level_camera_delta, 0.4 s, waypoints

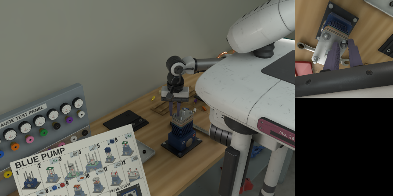R 91 747 1033, -1 100 -1, -99 -1 10, 18. Base. Camera 1751, -2 54 84, 100 3 0

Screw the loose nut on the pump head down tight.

R500500500501391501500
